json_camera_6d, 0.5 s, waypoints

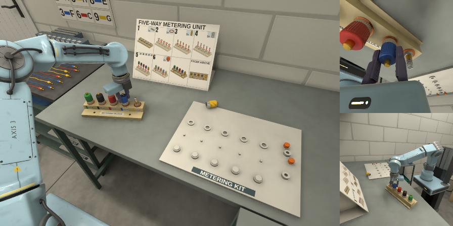R -188 -73 830, 5 71 71, 74 -50 44, 28. Base. Camera 599, -5 -71 -70
{"arm": {"position": [-0.188, -0.073, 0.830], "rotation": [-0.669, -0.500, 0.550, 0.741, -0.503, 0.445], "gripper": 0.028}, "base": [0.000, 0.000, 0.000]}

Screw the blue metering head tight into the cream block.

{"arm": {"position": [-0.186, -0.062, 0.820], "rotation": [0.378, -0.670, 0.639, 0.924, 0.232, -0.304], "gripper": 0.020}, "base": [0.000, 0.000, 0.000]}
